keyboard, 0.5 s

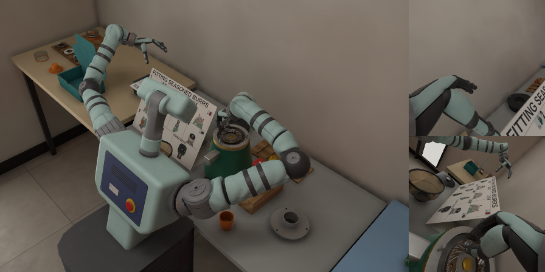R 81 960 1146, 0 100 0, -48 0 88, 17, tips 12 25 105, 20 54 105, 6 54 105. L -212 880 1569, 52 79 -33, -83 36 -43, 81, tips 13 10 103, 18 -89 104, 3 -89 105. Base. Camera 1193, 1 66 76, 100 -1 0

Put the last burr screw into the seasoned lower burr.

R> r13 w1 x1
